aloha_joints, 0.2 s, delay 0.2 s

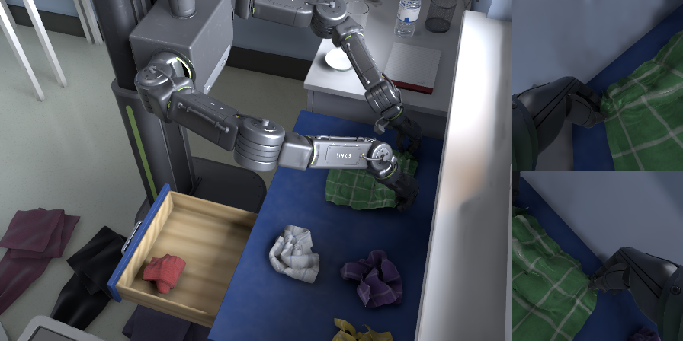R joints 96 26 -121 70 75 -37 51, 681 -150 158, 0 0 -100, 99 13 0, 0, tips 12 33 106, 16 44 106, 5 42 107, -11 38 102, -23 40 91. L joints 83 14 -102 65 53 -57 72, 670 53 129, 0 0 -100, -100 -9 0, 4, tips 12 -31 104, 18 -47 106, 3 -48 106, -12 -51 103, -26 -52 94. Torso joints 564. Base. Camera 606 -992 1217, -23 60 -77, 95 32 -3
[1.441, 0.250, -1.783, 1.129, 0.921, -0.998, 1.257, 0.05, 0.012, -0.031, 0.104, 0.018, -0.047, 0.106, 0.003, -0.048, 0.106, -0.012, -0.051, 0.103, -0.026, -0.052, 0.094, 1.678, 0.453, -2.112, 1.217, 1.313, -0.648, 0.895, 0.00, 0.012, 0.033, 0.106, 0.016, 0.044, 0.106, 0.005, 0.042, 0.107, -0.011, 0.038, 0.102, -0.023, 0.040, 0.091, 0.564, 0.000, 0.000, 0.000]

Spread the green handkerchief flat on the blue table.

[1.439, 0.244, -1.781, 1.111, 0.926, -0.992, 1.245, 0.41, 0.012, -0.017, 0.104, 0.017, -0.063, 0.105, 0.003, -0.061, 0.105, -0.011, -0.062, 0.102, -0.023, -0.063, 0.092, 1.678, 0.453, -2.112, 1.217, 1.313, -0.648, 0.895, 0.00, 0.015, 0.062, 0.094, 0.016, 0.028, 0.100, 0.004, 0.032, 0.102, -0.011, 0.039, 0.102, -0.023, 0.040, 0.091, 0.564, 0.000, 0.000, 0.000]
